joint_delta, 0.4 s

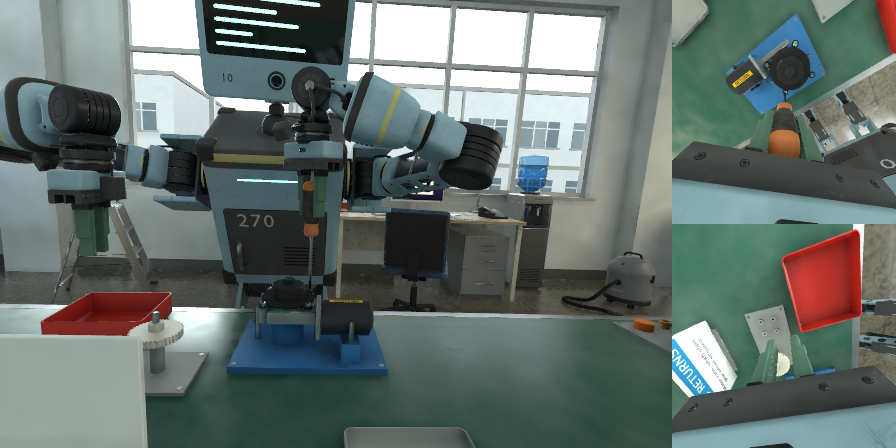R joints 137 55 -95 118 -77 94 -26, 441 -249 187, 0 0 -100, -100 2 0, 19. L joints 127 28 -69 120 110 -108 -131, 368 96 250, 0 1 -100, -74 -68 -1, 29. Torso joints 373. Base. Camera 995 107 318, -99 6 -15, 5 100 4

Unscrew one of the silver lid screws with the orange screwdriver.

L508505492499503506496471 B500500500
